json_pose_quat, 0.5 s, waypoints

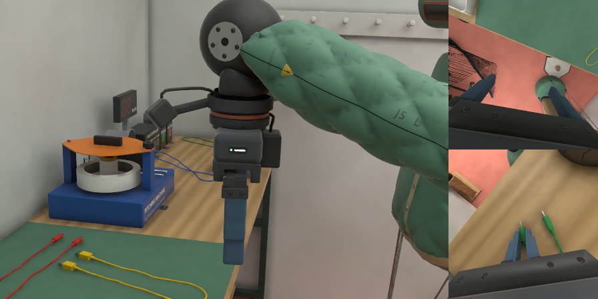R 553 -913 16, -33 38 -87, 75 66 0, 11. L 562 626 333, 0 0 -100, 0 -100 0, 110. Base. Camera 556 1166 572, 4 -96 -26, -100 -5 3
{"right": {"position": [0.553, -0.913, 0.016], "rotation": [0.236, -0.400, -0.879, -0.108], "gripper": 0.011}, "left": {"position": [0.562, 0.626, 0.333], "rotation": [0.002, -1.000, -0.002, 0.000], "gripper": 0.110}, "base": [0.000, 0.000, 0.000]}

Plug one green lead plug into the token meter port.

{"right": {"position": [0.563, -0.902, 0.056], "rotation": [0.228, -0.462, -0.848, -0.125], "gripper": 0.000}, "left": {"position": [0.561, 0.627, 0.333], "rotation": [0.001, -1.000, -0.002, -0.001]}}
